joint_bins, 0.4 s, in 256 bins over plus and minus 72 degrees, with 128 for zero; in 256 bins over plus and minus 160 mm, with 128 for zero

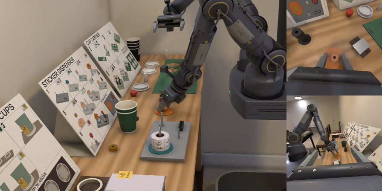R joints 10 28 -7 100 60 86 51, 450 -115 1074, -2 99 -15, 100 2 -3, 110. L joints 27 36 18 131 8 -16 121, 443 175 824, 52 -30 -80, -50 -87 0, 44. Torso joints 493. Base. Camera 237 1505 1444, 19 -90 -39, -98 -18 -7

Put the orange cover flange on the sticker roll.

128 128 128 128 128 128 128 255 128 128 128 128 128 128 128 10 128 128 128 128
